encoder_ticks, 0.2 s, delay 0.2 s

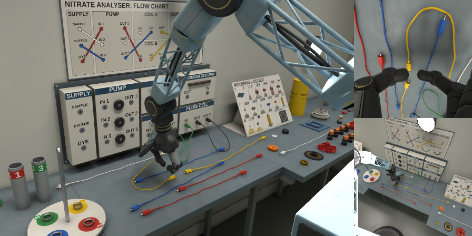R joints -24 50 -21 102 11 30 2, 739 47 61, 5 -17 -98, 100 -2 6, 16, tips 0 -21 158, 30 125 157, 0 19 160, -30 124 157. Torso joints 522. Base. Camera 13 701 652, 67 -65 -37, -68 -73 3
1780,2614,1811,3205,2175,2384,2067,16,0,-21,158,30,125,157,0,19,160,-30,124,157,522,0,0,2048

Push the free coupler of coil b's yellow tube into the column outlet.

1780,2613,1810,3203,2174,2389,2067,16,0,-21,158,30,125,157,0,19,160,-30,124,157,522,0,0,2048
